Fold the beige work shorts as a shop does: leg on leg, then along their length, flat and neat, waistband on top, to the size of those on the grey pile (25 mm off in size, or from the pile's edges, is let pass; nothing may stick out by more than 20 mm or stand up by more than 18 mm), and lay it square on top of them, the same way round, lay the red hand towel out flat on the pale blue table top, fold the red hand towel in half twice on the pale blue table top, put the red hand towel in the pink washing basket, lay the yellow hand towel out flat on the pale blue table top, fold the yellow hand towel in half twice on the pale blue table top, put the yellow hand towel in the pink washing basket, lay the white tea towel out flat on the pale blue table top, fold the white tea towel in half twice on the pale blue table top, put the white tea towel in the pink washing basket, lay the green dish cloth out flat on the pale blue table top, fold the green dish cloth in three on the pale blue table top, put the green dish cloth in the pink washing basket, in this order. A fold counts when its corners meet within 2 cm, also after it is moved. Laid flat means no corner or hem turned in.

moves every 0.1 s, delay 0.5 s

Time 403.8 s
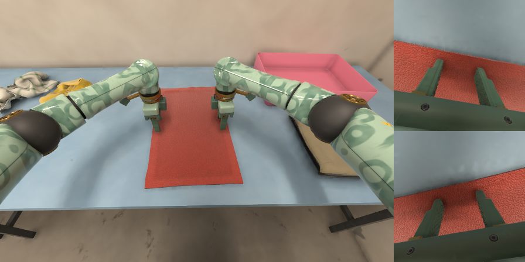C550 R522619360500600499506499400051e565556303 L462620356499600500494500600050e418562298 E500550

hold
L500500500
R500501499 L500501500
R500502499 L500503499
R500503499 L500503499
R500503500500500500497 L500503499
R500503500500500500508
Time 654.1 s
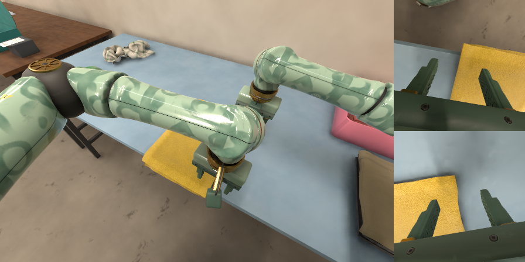C550 R540603341494600503586507449065e598553293 L509604290494600503414493551065e442541304 E500550

B485553448
B484556445
B484557444
B484558443
B484556445
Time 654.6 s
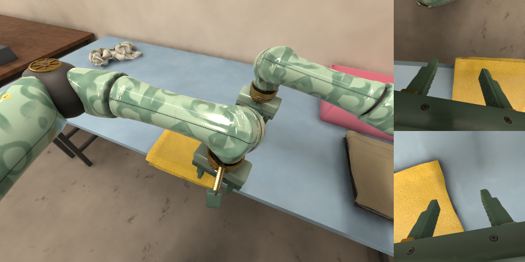C550 R540603341494600503586507449065e598553293 L510604290494600503414493551065e442541305 E500550

L500499500 B484554447
B485550451
B487544456
B489538462
B491531470
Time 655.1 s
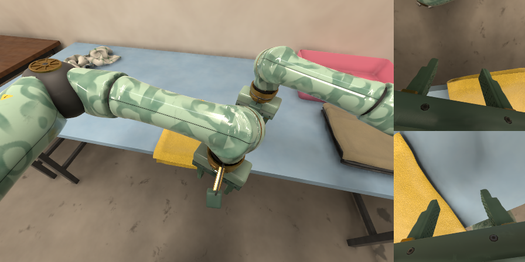C550 R540603341494600503586507449065e599553293 L510604290494600503414493551065e443541305 E500550

B493523478
B495514486
B498506493
hold
hold
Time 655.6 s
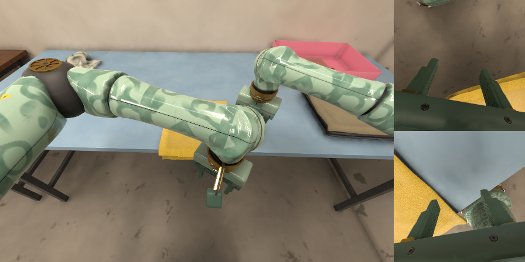C550 R540603341494600503586507449065e599553293 L510604290494600503414493551065e443541305 E500550

hold
hold
hold
hold
R498500496502502501500 L495499502502502502500
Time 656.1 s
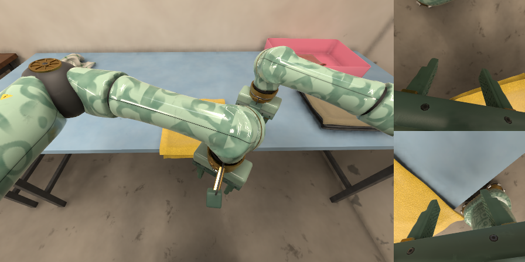C550 R540603341494600503586507449065e599553293 L510604290494600503414493551065e442541305 E500550

R496499491504505503500 L490499504504505503500
R494499487506509506500 L485499506506509505500
R492500484508511507497 L481500509507511507497
R491501483508511507500 L480500510508511508500
R491500484508511508500 L480500510509511508500
R491500484508512508500 L481500509509512508500
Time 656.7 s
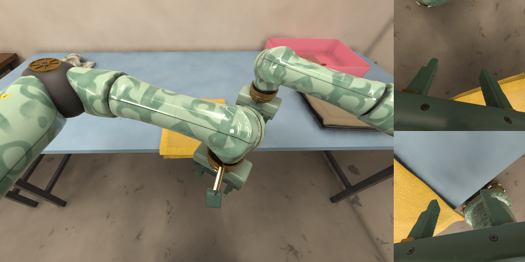C550 R540603340493600505585509447065e601553292 L508604291492600505416491553065e442540305 E500550

R492500485509512508500 L482500510508512508500e496497500
R492500486509512508500 L483501510508512508500
R492501487508511508500 L483502510509512508500
R492501488508511507500 L484501509509511508500
R492501489508512507497 L485501509508511508497
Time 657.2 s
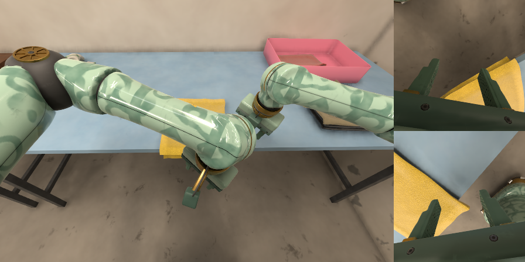C550 R536603333484597520572525435062e607556286 L500604295484597519428475565062e440536305 E500550

R492501490509512508500 L486501510508512508500
R493501492509511507500 L487501510509512507500
R493501493510510506500 L488501509511510506500
R493502494512509504500 L489502509512509505500e500504500
R494503495514509504500 L489504510513509504500e499506500
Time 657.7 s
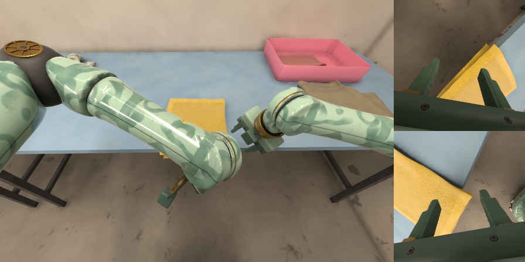C550 R531603325477588540550546427062e612561280 L490605301477588540450453573061e438534305 E500550

R494505495514509503500 L489506510513509503500e500506500
R493506494514509503500 L491507509514509503500e504506500
R494508494514509503497 L491508509514509503497e504509500
R494508495514509503500 L492509509513508503500e504511500
R494510496514509503500 L492511508513508503500e504513500
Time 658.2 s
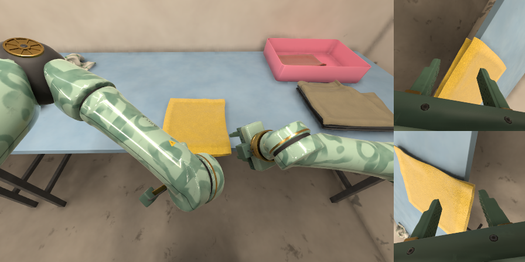C550 R528605322477576560530565430059e611570276 L483606307477576561471435570059e437535305 E500550

R494511496514509503500 L493511508514509504500
R495512496514508503500 L493512508514509504500
R495513496514508503500 L494513508513509503500
R495512497513508503500 L495513508512509503500e495523498
R496510498511507502500 L496511506510507503500e491525497
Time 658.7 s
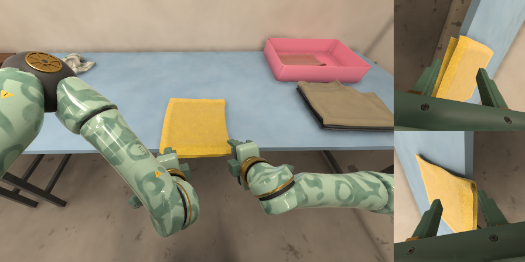C550 R525609319485558580515582444056e604584272 L478611312485558580485418556056e438540305 E500550

R497508499508505502500 L497508503508505502500e491521497
R498504499504503501500 L498504501
hold
L500500500500500500500
hold
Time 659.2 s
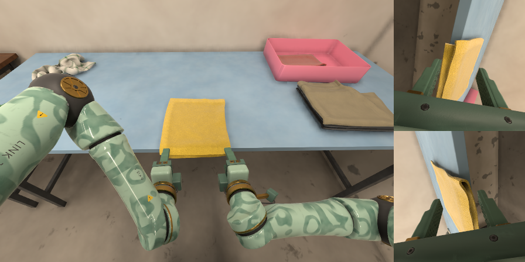C550 R522616318496536593502593464056e595596266 L475617316497536593498407536056e438551304 E500550

R501500500
R501503501502500500500 L500503500502500500500e496509498
R500506502505500500500 L500506501505500500500e492519495
R499509503507499500500 L500509503507500501500e488527492
R500509505509499500500 L500510505509500501500e488528491
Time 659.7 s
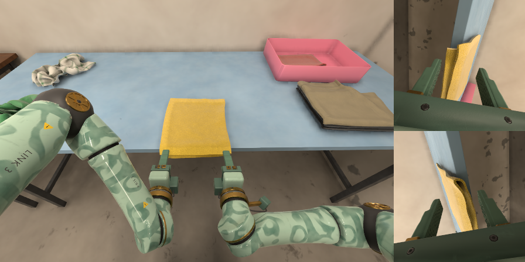C550 R521617317500531595500595469056e594598265 L475619317500531595500405531056e438553304 E500550

R500506508507500500500 L500507508508500500500e493519494
R500502511505500500500 L500502510505500500500e498506498
R500500514 L500500514e501495502
R500500516 L500499517e503489504
R500500517 L500499517e502489504
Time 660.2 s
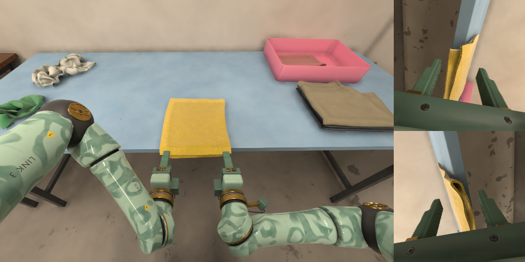C550 R521621319499524597500597476056e593598265 L475622318499524597500403524056e433564301 E500550

R500500516500500500497 L499499515500500500497e499492502
R500499511 L499498510e497496501
R500497505500500500491 L500497505500500500491e495499500
R500495500 L500495500e493501500
R500492497499500500491 L500493497499500500491e491500499
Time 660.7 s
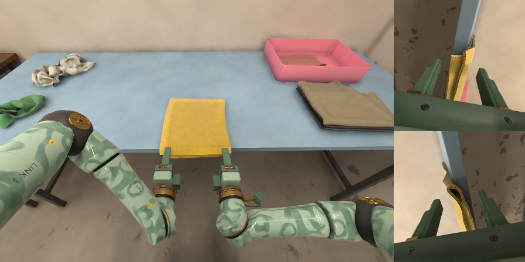C550 R522622326499517598500598483056e592596269 L475623325499517598500402517056e434562301 E500550

R500493497498500500500 L500493497e491499499
R500494498498500500495 L500494498498500500495e492497500
R500496499498500500500 L500496499e493498500
R500497500 L500497500498500500500e493499500
hold
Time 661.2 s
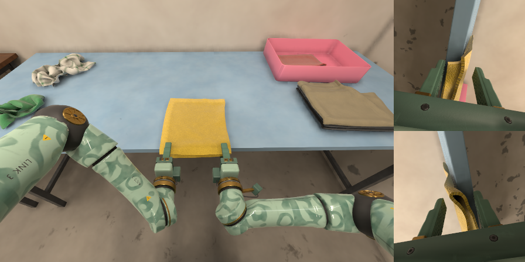C550 R522620330499517598500598483035e592594270 L475622329499518598500402518035e430561301 E500550

R500499500
L500499500
hold
hold
R500502499499500500490 L499502499500500500490
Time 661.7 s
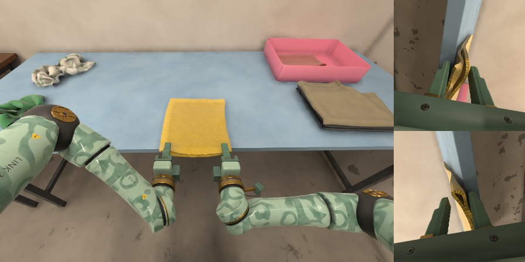C550 R521618329499521598500598479030e593594271 L475620328499521598500402521030e427560301 E500550

R500504498498501500480 L499504499499500499480e496504498
R500504498498501500500 L499504499498500499500e495504498
R499503498498500500495 L500503499498500500495e495503498
R500502499498500500495 L500502499498500500495e495503498
R500501499 Le495503498
L500501499
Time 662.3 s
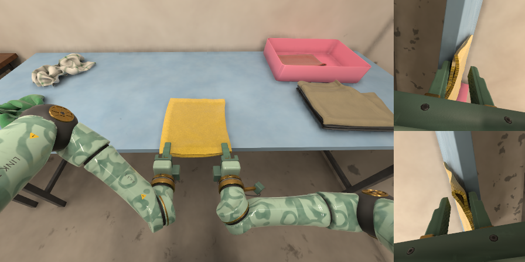C550 R521619329499521598500598479012e593594270 L475620328499521598500402521010e427561301 E500550

hold
hold
hold
hold
R500494502497500500500 L499495501497500500500e494494501
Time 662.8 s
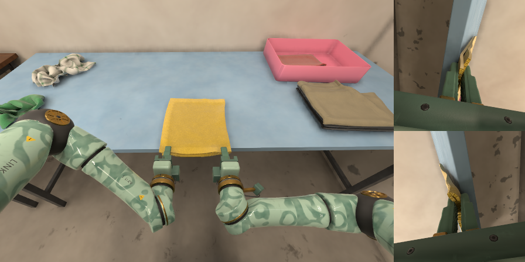C550 R521620329500524597500597476007e592595270 L475621328499524597499403524006e424563300 E500550

R500487504494500500500 L499489504494500500500e487488501
R500480506491500499500 L499481506491500500490e482480501
R501475508489500499500 L499474508489500500500e477476500
R501472507488500500500 L499471507487500500500e477473500
R501471506488500500500 L500471505487500500500
R501471504489500500500e495493511 L500470503489500500500
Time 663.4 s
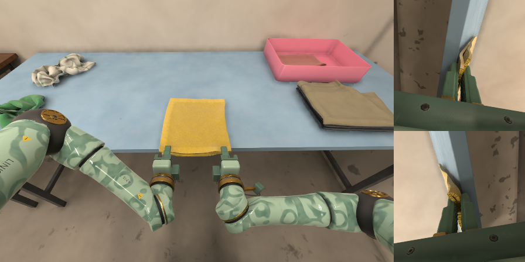C550 R521618329500528596500596472007e593594271 L475620329499528596500404528006e422561300 E500550

R500470502490500500500e492494511 L500470501490500499500
R500469501491501500500e489497510 L500470500490500499500
R500470501491501500500e485499510 L500469501491500500500
R500470501491500499500e482499510 L500469500491500500500
R500469500492500499500e479500511 L500469500491499500500
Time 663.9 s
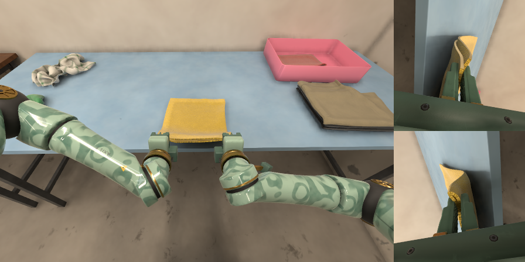C550 R522603333499548588501588452007e593589276 L475605332500547588500412547005e412546300 E500550

R500469499492501500500e475500511 L500469499491499499500
R500470499491501500500e478491517 L500469498491500499500
R499469500492500500500e494469527 L500469498491500500500
R498468499494499500500e511445533 L500469498492500500500
R500469497495500500500e520430531 L501468496494500500500
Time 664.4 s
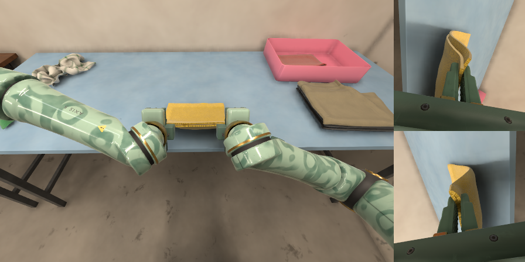C550 R522587333500561579501579439007e585588282 L475589332500561579500421561005e407529298 E500550

R501470494494501500500e519428523 L501468494495500500500
R501470492494500500500e515432514 L500469492495500500500
R501469490495500500500e512437508 L500469490495500500500
R501469489495500500500e509440503 L500469488495500500500
R500471489495500500500e508444498 L500470488495500500500
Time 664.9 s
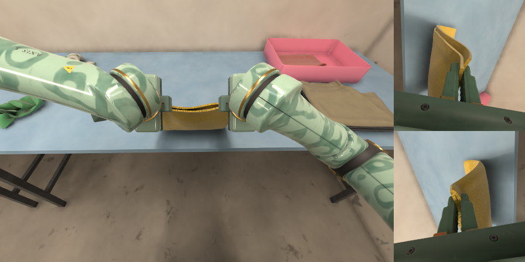C550 R521571332499571571501571429006e584568295 L475572331500572570500430572005e404516293 E500550

R500476490496500500500e504457496 L500476490496500499500
R500482492497500500500e504472496 L500483492
R500491496e501487498 L500491496499500500500
hold
R500500499499500500500
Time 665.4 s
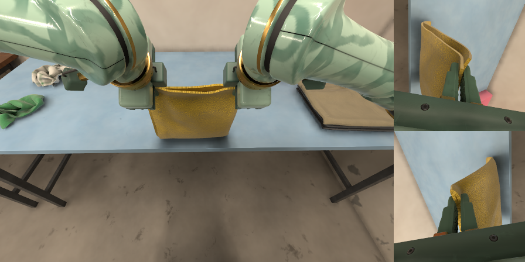C550 R521555327500577564500564423006e590535299 L475556326500578563500437578005e402504287 E500550

hold
hold
L500499499499500500500
hold
hold
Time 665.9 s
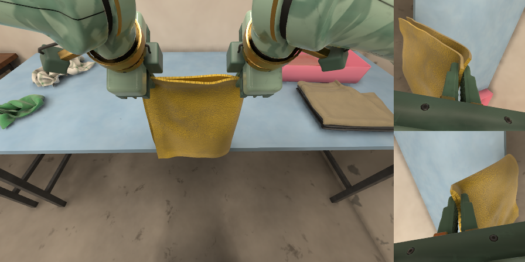C550 R521550325500579561500561421006e590527298 L474552325500579562500438579005e402501286 E500550

L500500500
hold
hold
hold
hold
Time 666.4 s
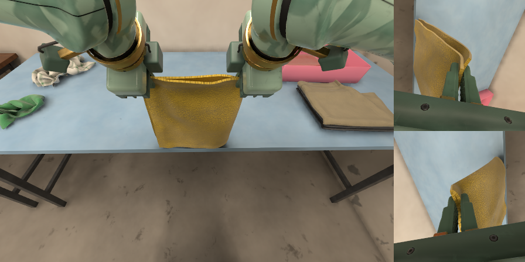C550 R521550325500579561500561421006e590527298 L474552325500579561500439579005e402501286 E500550

hold
hold
hold
hold
hold
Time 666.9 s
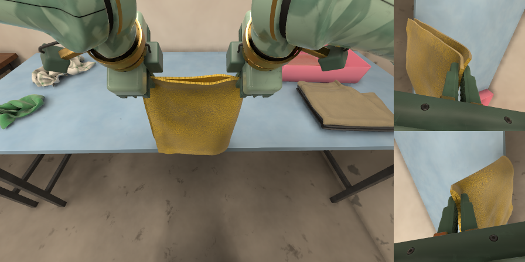C550 R521550325500579561500561421006e590527298 L474552325500579561500439579005e402501286 E500550

hold
hold
hold
hold
hold
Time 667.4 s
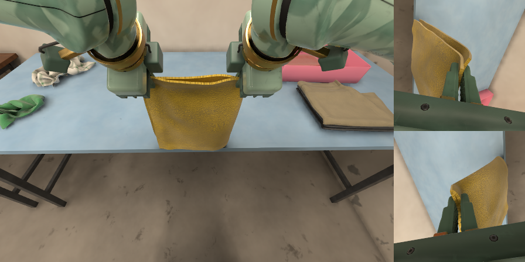C550 R521550325500579561500561421006e590527298 L475552325500579561500439579005e402501286 E500550

hold
hold
hold
hold
hold
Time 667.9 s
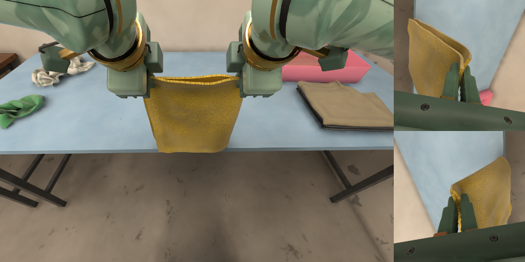C550 R521550325500579561500561421006e590527298 L474552325500579561500439579005e402501286 E500550

hold
hold
hold
hold
hold
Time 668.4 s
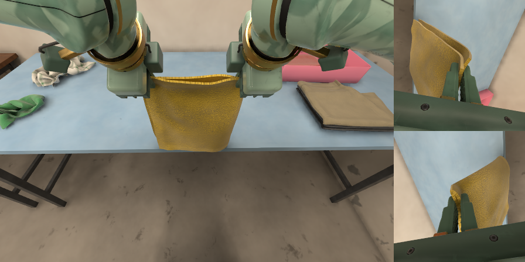C550 R521550325500579561500561421006e590527298 L474552325500579561500439579005e402501286 E500550

hold
hold
hold
hold
hold
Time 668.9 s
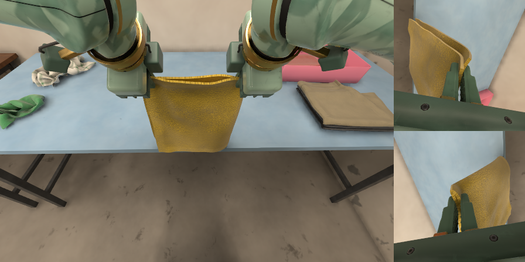C550 R521550325500579561500561421006e590527298 L474552325500579561500439579005e402501286 E500550

hold
hold
hold
hold
hold
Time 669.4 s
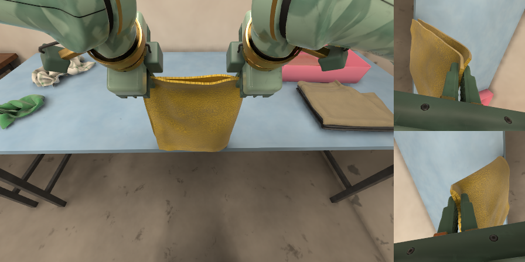C550 R521550325500579561500561421006e590527298 L474552325500579561500439579005e402501286 E500550

hold
hold
hold
R500500493500499500500 L501501492
R501503486 L501503486
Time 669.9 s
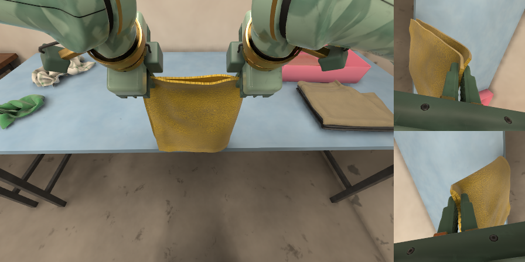C550 R521550325500579561500561421006e590527298 L474552325500579561500439579005e402501286 E500550

R501507484499500500500 L501506484499499500500
R501512487498500500500 L501511486497499500500
R500517494497500500500 L500517494
R500518502497500500500 L500519502497500500500
R500513511497500500500 L499513511497500500500
